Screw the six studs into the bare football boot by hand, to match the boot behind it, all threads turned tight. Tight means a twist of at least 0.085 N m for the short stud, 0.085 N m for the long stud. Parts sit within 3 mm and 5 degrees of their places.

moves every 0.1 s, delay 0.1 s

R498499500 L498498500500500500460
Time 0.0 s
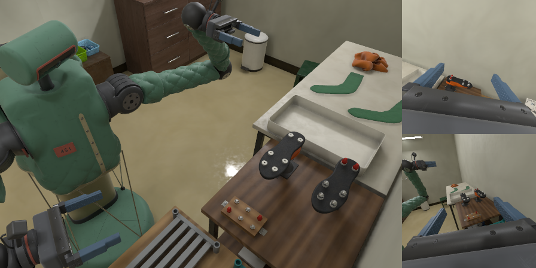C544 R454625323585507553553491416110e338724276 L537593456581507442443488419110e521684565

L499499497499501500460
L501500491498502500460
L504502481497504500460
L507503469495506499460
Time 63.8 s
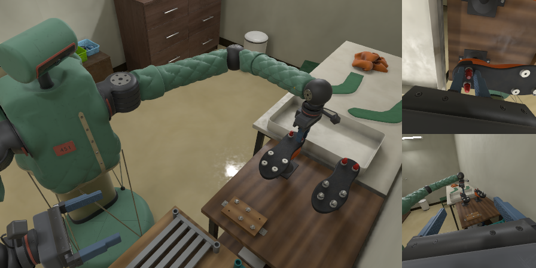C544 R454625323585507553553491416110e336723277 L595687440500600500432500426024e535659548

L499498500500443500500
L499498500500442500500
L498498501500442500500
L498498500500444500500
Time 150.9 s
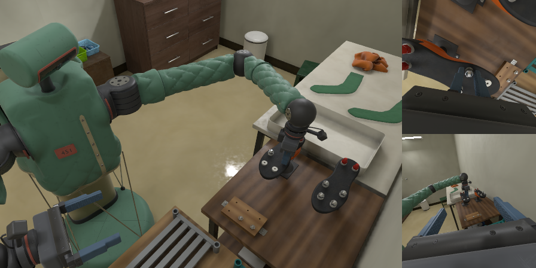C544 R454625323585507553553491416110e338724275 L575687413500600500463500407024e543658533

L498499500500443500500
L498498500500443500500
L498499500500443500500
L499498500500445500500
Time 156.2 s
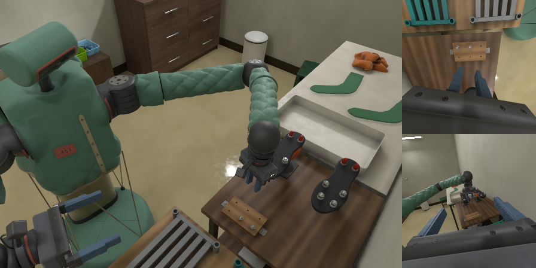C544 R454625323585507553553491416110e338723276 L539682378500600500441500581027e552653503

L488556490500479500500e503519491
L495555497500484500500
L498545500499490500500
L499533501
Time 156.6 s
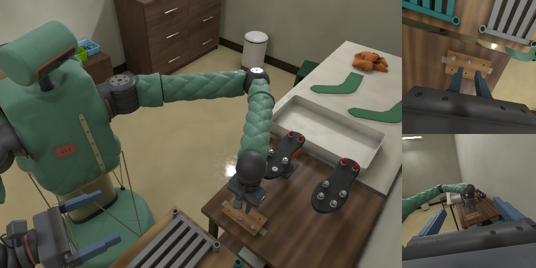C544 R454625323585507553553491416110e338723276 L535703374500600501422500563027e553659498

L499520500
L499511500
L499505500
L499502500
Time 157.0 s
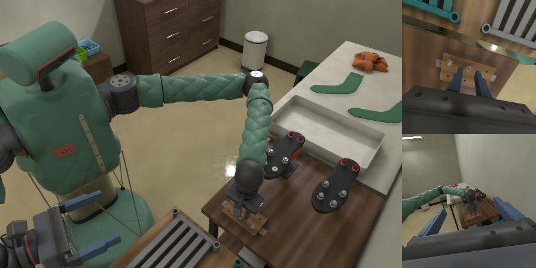C544 R454625323585507553553491416110e338723276 L535714374500600500420500560027e553664499

L499500500500500500500
hold
hold
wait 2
L498504500
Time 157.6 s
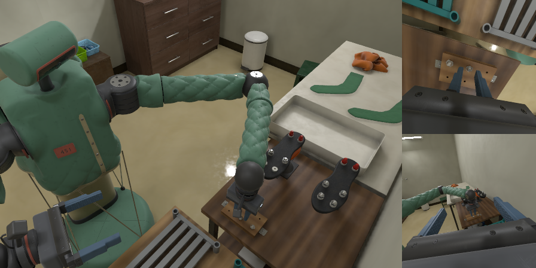C544 R454625323585507553553491416110e338723276 L535715374500600500420500560027e553664499

L498510500500499500500
L499512501
L499510501
L499507500
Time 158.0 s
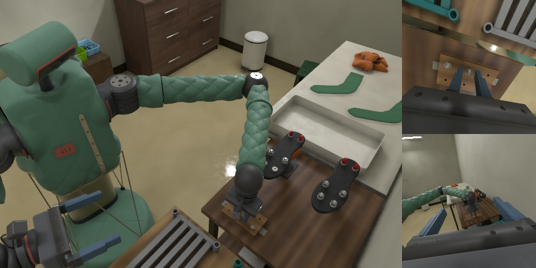C544 R454625323585507553553491416110e338723276 L535719375500600500420500560027e553666500

L498503500
hold
L499499500500500500479
hold
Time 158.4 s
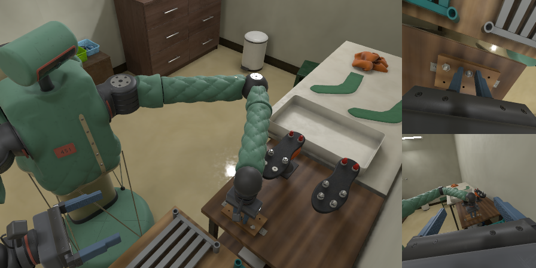C544 R454625323585507553553491416110e338723276 L535721375500600500420500560027e553667500

L499498500
hold
hold
hold
hold
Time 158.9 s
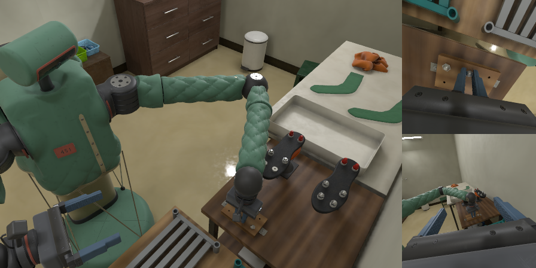C544 R454625323585507553553491416110e338723276 L535721374500600500420500560015e553667500

hold
L499493500
L499486500e501494494
L499473500
L498462501500497500500
L498454501500484500500
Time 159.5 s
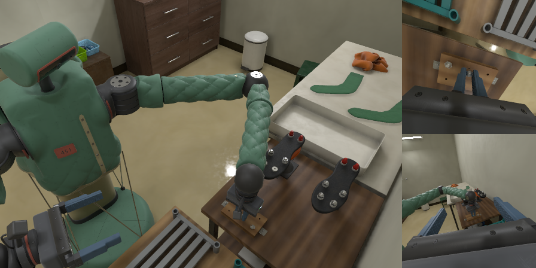C544 R454625323585507553553491416110e338724276 L535718374500600500420500560015e553664499

L499451500500468500500
L500453501501454500500e501484493
L501459503501447500500e500482494
L502463506500444500500e499484497
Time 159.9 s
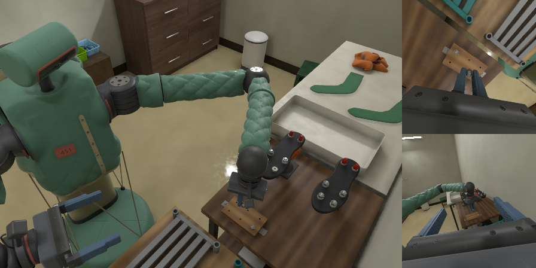C544 R454625323585507553553491416110e338724276 L535697375500600500403500523015e553658499

L504464509500443500500e499487502
L506467513500444500500e498488504
L508469516500444500500
L511474521500443500500
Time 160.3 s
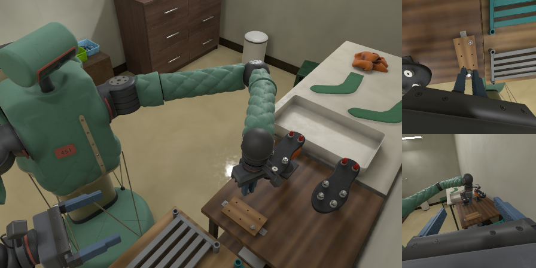C544 R454625323585507553553491416110e338723275 L537683378500600500416500446015e552651501

L514478525500442500500
L515486528500443500500e495496522
L517491530501443500500e494497525
L517495530501444500500
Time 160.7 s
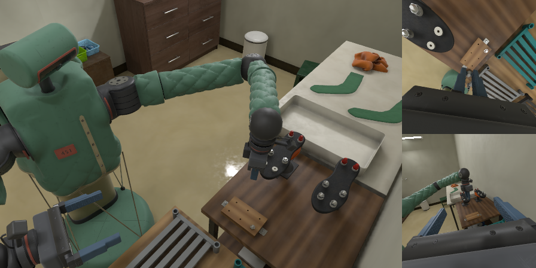C544 R454625323585507553553491416110e338724275 L543674388500600500483500401015e550649511

L517499530500444500500
L518500531500444500500
L517502532500446500500
L515506528500459500500e492503523
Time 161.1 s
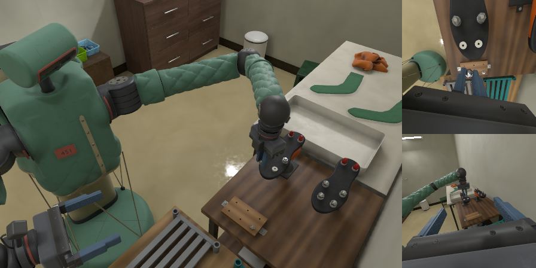C544 R454625323585507553553491416110e338724275 L551674401500600500559500419015e546650523

L512508522500474500500e494503516
L507508514501487500500
L502508507501495500500
L500505501
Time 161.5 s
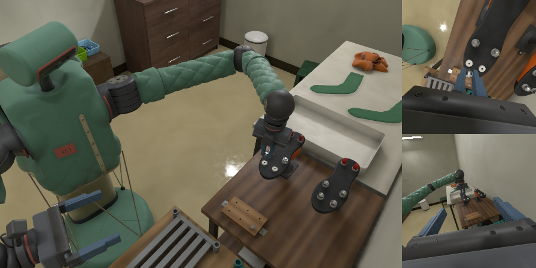C544 R454625323585507553553491416110e338724276 L556677410500600500587500451015e543652532

L499502500
L498500500
hold
hold
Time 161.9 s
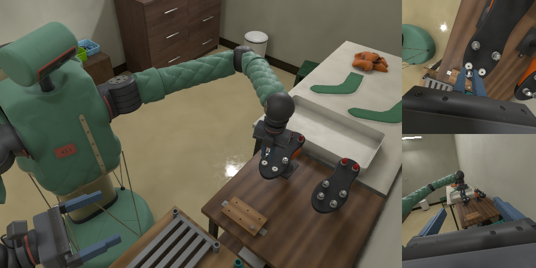C544 R454625323585507553553491416110e338724276 L556679411500600500588500452015e543653533

hold
L499499500
hold
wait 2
L498503500
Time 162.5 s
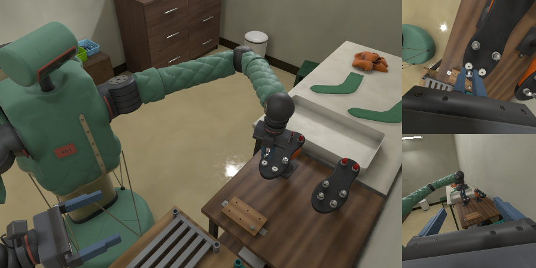C544 R454625323585507553553491416110e338724276 L556680411500600500588500452015e543653533

L498509501
L498511501
L498510501
L499507500
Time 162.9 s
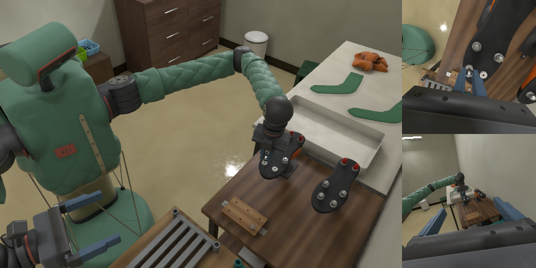C544 R454625323585507553553491416110e338724276 L556684411500600500588500452015e543654534

L499505500
L499503500
L498502500
L499500500500505499500
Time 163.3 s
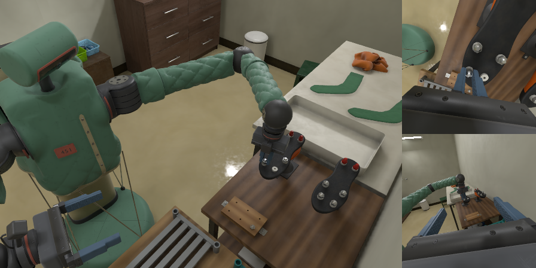C544 R454625323585507553553491416110e338724276 L556686411500600500588500452015e542655534

L499500500499512500500
L499500500500524500500
L499500501500535500500
L499500500500545500500e502500495
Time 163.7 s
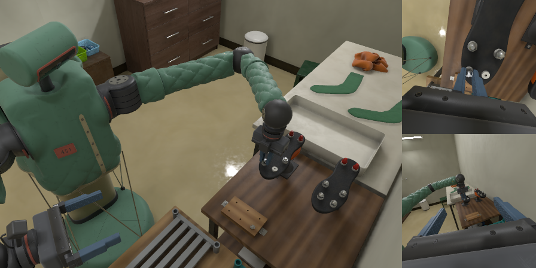C544 R454625323585507553553491416110e338724276 L556686411500600500574500433015e542655534

L499500500500553500500
L499500500500556499500
L499500500500558499500e502501495
L499500500500558500500
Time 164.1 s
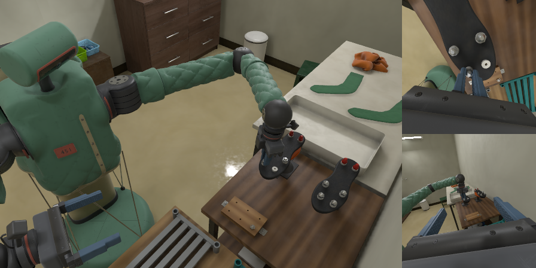C544 R454625323585507553553491416110e338724276 L556686411500600500510500400015e543655534

L499499500500558500500
L499499500500557500500e502501496
L499499500500557499500
L499499500500557499500
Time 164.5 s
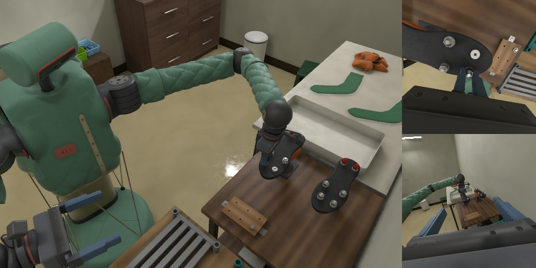C544 R454625323585507553553491416110e338724276 L556686411500600500433500426015e543656534

L499499500500556500500e502500495
L499499499500557500500
L499499499500557500500
L499499499500557500500
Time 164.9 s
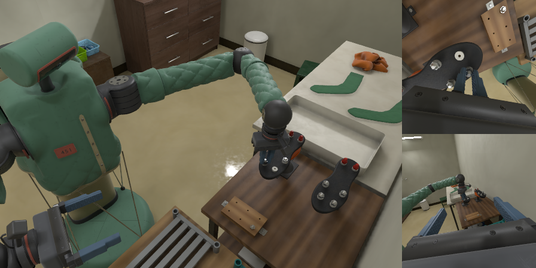C544 R454625323585507553553491416110e338724276 L556686411500600500400500496015e543656534

L499499499500557500500e502500496
L499499499500556500500
L498499500499557500500
L498499500499557500500
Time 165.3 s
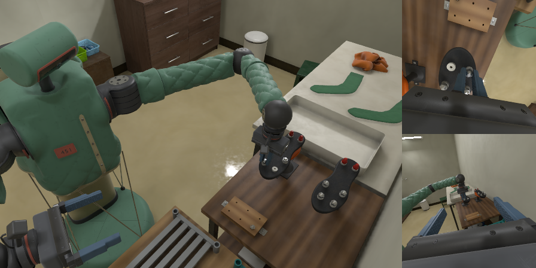C544 R454625323585507553553491416110e338724276 L556686411500600501429500570015e543656534

L498499500500557500500e502500495
L498499500500557499500
L498499500500558500500
L498499500500557500500
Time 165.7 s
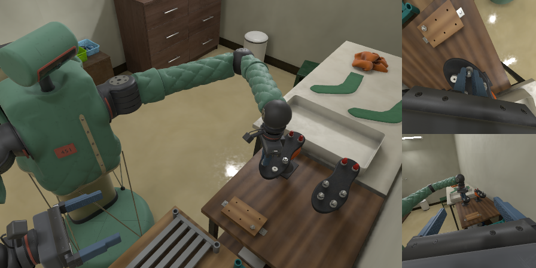C544 R454625323585507553553491416110e338724276 L556687411500600500502500600015e543657534

L498499500500556500500e502500495
L498499500500550500500
L498499500500543500500
L498499500500530500500
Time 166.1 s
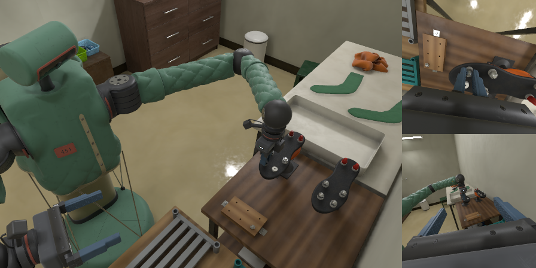C544 R454625323585507553553491416110e338723276 L556687411500600500564500577015e543657534

L498499500500519500500
L498499500500509500500
L498499500500503500500
hold
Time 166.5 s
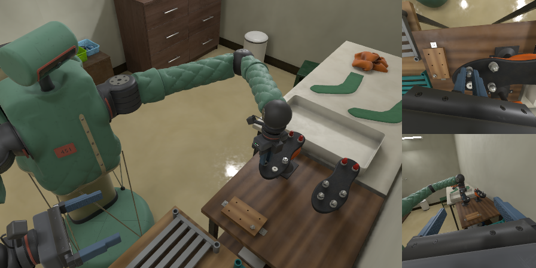C544 R454625323585507553553491416110e338724276 L556687411500600500585500552015e543657534

hold
L498499500500494500510
L498499500500487500509
L498499500500475500500e501498497
L499498500500465500500
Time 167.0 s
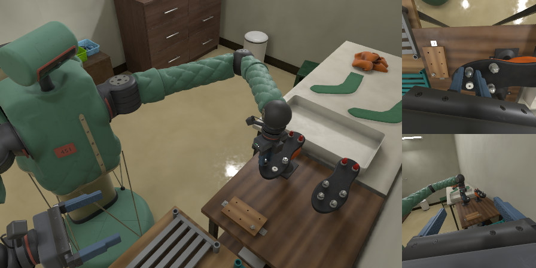C544 R454625323585507553553491416110e338724276 L556687411500600500581500559025e543658534

L499497500500455500500
L499497500500447500500
L498498501500445500500e502498495
L499498500500444500500
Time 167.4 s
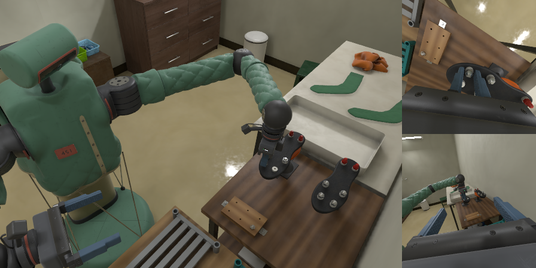C544 R454625323585507553553491416110e338724275 L556687411500600500541500591024e543657534

L499498500500444500500
L499499500500444500500
L499498500500444500500e501497498
L498498500500443500500
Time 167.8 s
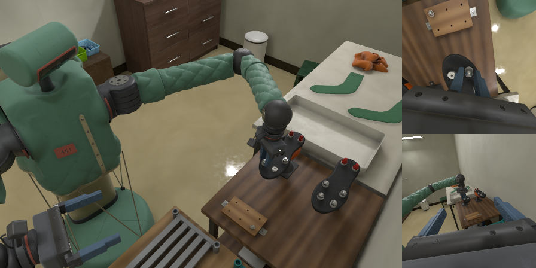C544 R454625323585507553553491416110e338724276 L556687411500600500463500593024e543657534

L498497500500444499500
L498498500500444499500
L499499500500443500500
L499499500499442500500e501498498
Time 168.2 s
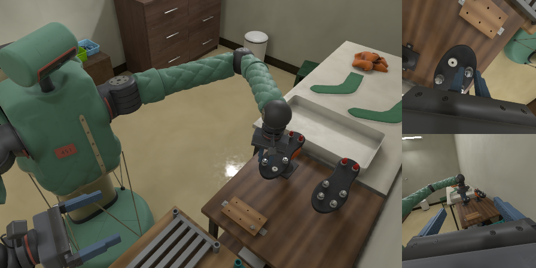C544 R454625323585507553553491416110e338724276 L556686411500600500407500538024e543656534

L499498500500443500500
L498497501500444500500
L499498500500443500500
L499498500500444500500
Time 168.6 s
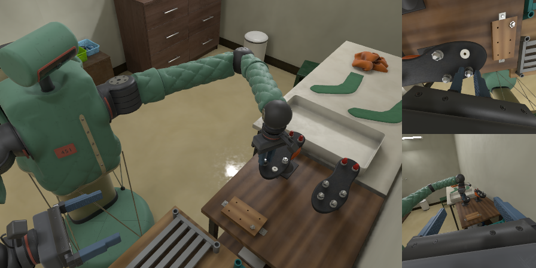C544 R454625323585507553553491416110e338724276 L556687411500600500414500448024e543656534

L499498500500444500500e502499495
L498498500500443500500
L498498500500443500500
L499498500500444500500e502498495
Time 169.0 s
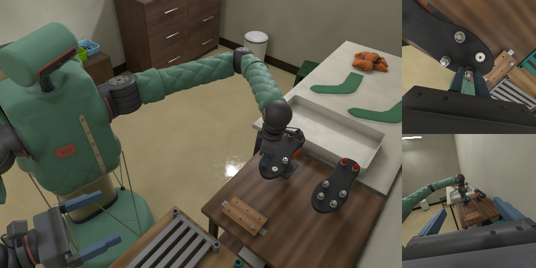C544 R454625323585507553553491416110e338724276 L556686411500600500478500402024e542656534

L499498501500443500500
L499498501500445500500
L499499500500450500500
L499498500500457500483e502498494
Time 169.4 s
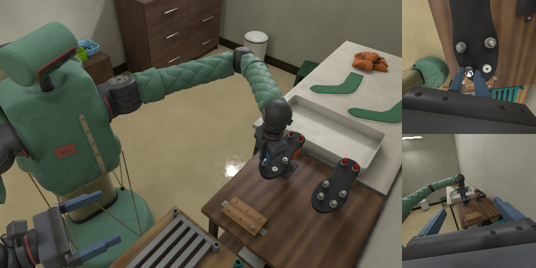C544 R454625323585507553553491416110e338724276 L556686411500600500555500416024e542655534

L498498500500470500500
L498498500500482500500
L499498500500496500500
L499498500500509500500
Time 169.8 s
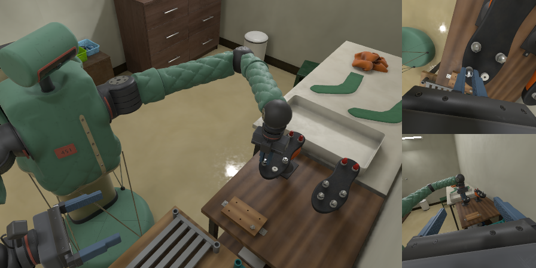C544 R454625323585507553553491416110e338724276 L556686411500600500586500448015e542655534

L499498500500523500500
L499498500500535499500
L499498500500546499500e502499495
L499498500500553500500
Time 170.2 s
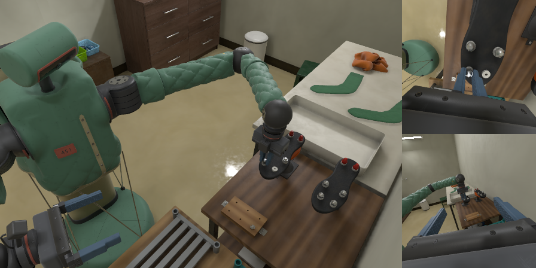C544 R454625323585507553553491416110e338724276 L556686411500600500569500428015e542655534

L499498500500555500500
L499498500500557499500
L499498500500557499500e502500495
L499498500500557500500
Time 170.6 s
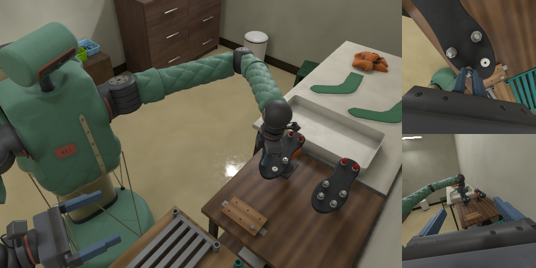C544 R454625323585507553553491416110e338724276 L556687411500600500499500400015e543656534

L499498500500557500500
L499498500500556500500e502500496
L499498500500556500500
L499498500500556500500
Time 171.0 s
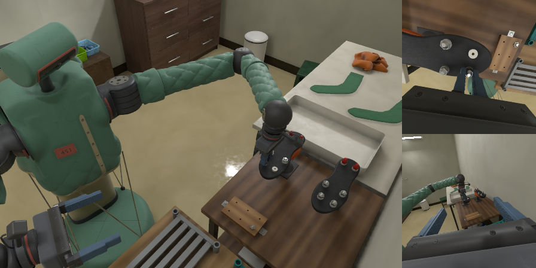C544 R454625323585507553553491416110e338724276 L556687411500600500426500433015e543656534

L499498500499556500500
L499498500499556499500e501500497
L499498500500555499500
L499498500500556499500
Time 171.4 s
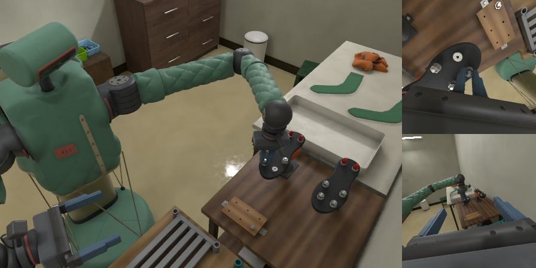C544 R454625323585507553553491416110e338724276 L556687411500600500400500507015e543656534

L499498500500558500500
L499498500500557500500e502499496
L499498500500556500500
L499498500500556499500
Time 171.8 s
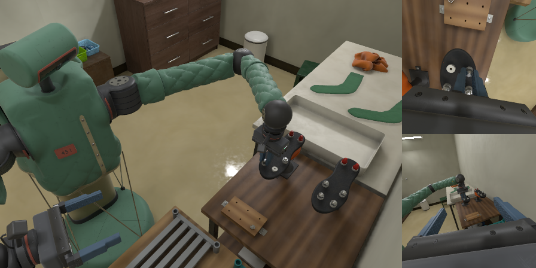C544 R454625323585507553553491416110e338724275 L556687411500600500429500571015e543656534

L499498500500558499500
L499498500500556500500
L499498500500557500500e502500495
L499498500500556500500
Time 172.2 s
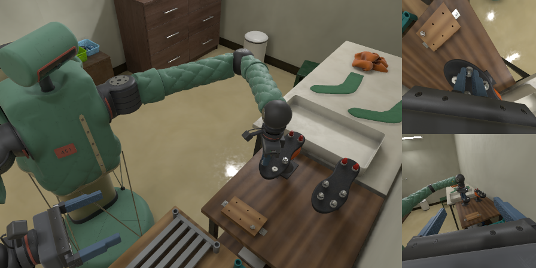C544 R454625323585507553553491416110e338724276 L556687411500600500502500600015e543657534

L499498500500550499500
L499498500500543499500
L499498500500530500500
L499498500500518500500
